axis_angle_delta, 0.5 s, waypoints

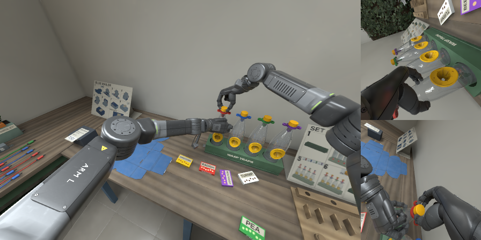R 639 -226 310, -1 0 -100, 81 58 -1, 23, tips 15 29 124, 24 66 125, 6 67 125, -10 40 63, -21 39 57. L 635 -224 205, 85 -37 -37, 39 92 0, 52, tips 15 -13 125, 23 -81 125, 6 -80 125, -10 -43 56, -22 -41 51. Base. Head 0 36. Camera 85 -2 644, 80 0 -59, 0 -100 0

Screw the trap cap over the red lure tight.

right position: 0.0 0.0 -0.1; rotation: 0.00 0.00 -1.00 55.9; gripper: 0.8; thumb: 0.2 1.4 -0.4; index: -0.1 -0.7 -0.2; middle: 0.1 -0.7 -0.2; ring: 0.0 0.0 -0.5; little: 0.0 0.0 -0.3
left position: 0.0 0.0 0.0; rotation: -0.80 0.40 -0.45 0.1; gripper: 3.8; thumb: 0.4 -3.1 -0.7; index: 0.0 1.7 -0.2; middle: 0.0 1.6 -0.4; ring: 0.0 0.0 0.0; little: 0.1 0.1 0.1
base: 0.0 0.0 0.0
head: 0.1 0.1
